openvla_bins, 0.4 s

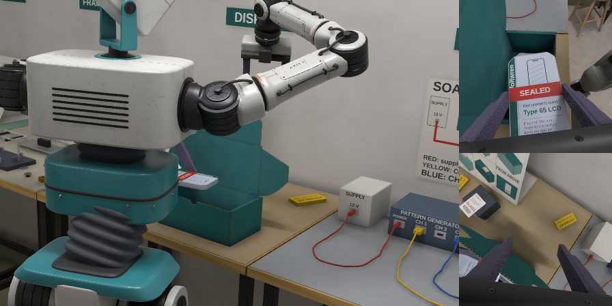R 95 -163 1770, -2 79 61, 99 11 -11, 85. L -128 58 1750, 47 88 -1, -39 19 -90, 99. Base. Camera 1495, 5 -96 -28

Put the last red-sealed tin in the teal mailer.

171 158 183 133 188 135 169 175 144 115 132 168 136 177 128 128 128
